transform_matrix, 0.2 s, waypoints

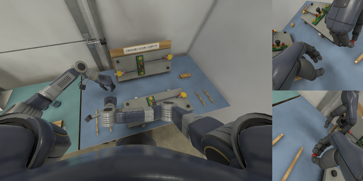R 325 178 80, 9 3 -100, 95 29 9, 7, tips 16 35 125, 23 57 126, 7 56 126, -10 41 59, -21 40 53. L 443 201 108, 0 0 -100, 0 100 0, 22, tips 15 -29 125, 24 -65 125, 7 -65 125, -10 -40 66, -21 -39 59. Base. Head 0 60. Camera 100 3 692, 50 0 -87, 0 -100 0
right matrix: -0.293 0.952 0.090 0.325 0.956 0.292 0.025 0.178 -0.002 0.093 -0.996 0.080; gripper: 0.007; thumb: 0.016 0.035 0.125; index: 0.023 0.057 0.126; middle: 0.007 0.056 0.126; ring: -0.010 0.041 0.059; little: -0.021 0.040 0.053
left matrix: -1.000 0.000 -0.001 0.443 0.000 1.000 0.002 0.201 0.001 0.002 -1.000 0.108; gripper: 0.022; thumb: 0.015 -0.029 0.125; index: 0.024 -0.065 0.125; middle: 0.007 -0.065 0.125; ring: -0.010 -0.040 0.066; little: -0.021 -0.039 0.059
base: 0.000 0.000 0.000
head: 0.001 1.049

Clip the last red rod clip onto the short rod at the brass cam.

right matrix: -0.463 0.884 0.066 0.323 0.887 0.462 0.030 0.145 -0.004 0.072 -0.997 0.105; gripper: 0.000; thumb: 0.016 0.041 0.123; index: 0.023 0.054 0.125; middle: 0.006 0.053 0.124
left matrix: -1.000 0.000 0.000 0.443 0.000 1.000 0.002 0.200 0.000 0.002 -1.000 0.108; index: 0.025 -0.066 0.125; middle: 0.007 -0.066 0.125; little: -0.022 -0.039 0.059
head: 0.002 1.047
